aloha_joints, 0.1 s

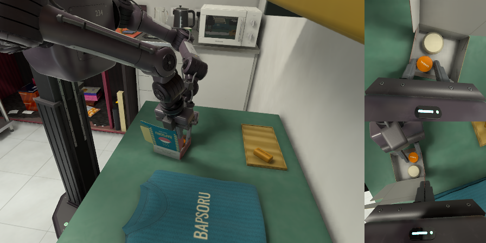R joints 109 31 -123 104 -44 15 79, 479 -43 131, 2 34 -94, 100 -7 0, 0. L joints 59 41 -79 102 -63 -15 59, 443 60 25, 6 -37 -93, -99 -17 0, 42. Torso joints 739. Base. Camera 724 -603 568, -33 78 -53, 91 41 4
[1.025, 0.722, -1.383, 1.775, -1.101, -0.257, 1.037, 0.39, 1.900, 0.534, -2.140, 1.813, -0.771, 0.260, 1.382, 0.00, 0.739, 0.000, 0.000, 0.000]

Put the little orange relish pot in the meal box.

[1.024, 0.723, -1.383, 1.775, -1.100, -0.257, 1.037, 0.39, 1.901, 0.534, -2.140, 1.813, -0.772, 0.262, 1.381, 0.00, 0.739, 0.000, 0.000, 0.000]
